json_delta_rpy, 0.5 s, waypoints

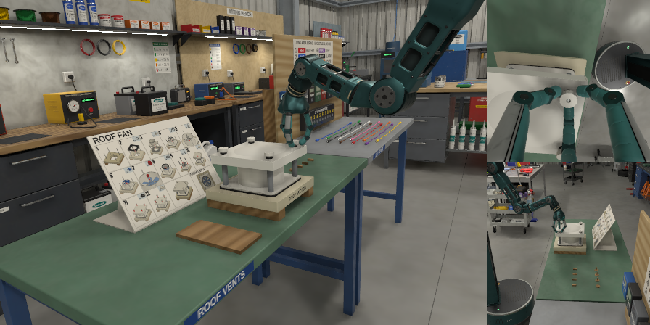R 484 -281 989, 0 -1 -100, -70 72 -1, 30, tips 0 -22 153, 20 12 153, -21 12 153. Base. Camera 382 878 1233, 22 -94 -26, -97 -21 -6

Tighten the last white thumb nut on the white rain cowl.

{"arm": {"position": {"x": 0.4, "y": 1.1, "z": -0.5}, "rotation": {"roll": 0.3, "pitch": 0.3, "yaw": -50.9}, "grip": 0.06, "thumb": {"thumb_x": 0.0, "thumb_y": 24.7, "thumb_z": -12.7}, "index": {"index_x": -28.5, "index_y": -16.4, "index_z": -18.2}, "middle": {"middle_x": 29.1, "middle_y": -16.9, "middle_z": -18.8}}}
